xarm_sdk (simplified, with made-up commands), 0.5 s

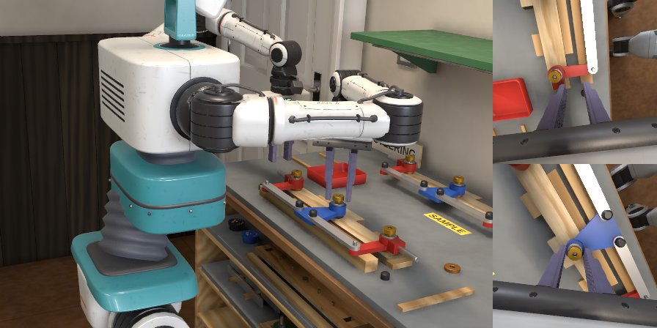R 440 -47 90, 0 0 -100, -78 63 0, 34. L 399 163 124, 0 0 -100, -100 -1 0, 32. Base. Camera -373 -1205 623, 42 85 -32, 90 -43 3
right.set_servo_cartesian([439.8, -47.3, 90.0, -179.9, 0.1, -128.7])
right.set_gripper_position(227)
left.set_servo_cartesian([399.2, 163.1, 124.5, 179.7, 0.0, -89.5])
left.set_gripper_position(212)
base.move(0.0, 0.0, 0.0)

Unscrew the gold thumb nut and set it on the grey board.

right.set_servo_cartesian([439.8, -47.3, 90.0, -179.9, 0.1, -153.9])
right.set_gripper_position(226)
left.set_servo_cartesian([399.3, 163.1, 124.7, 179.7, 0.0, -89.5])
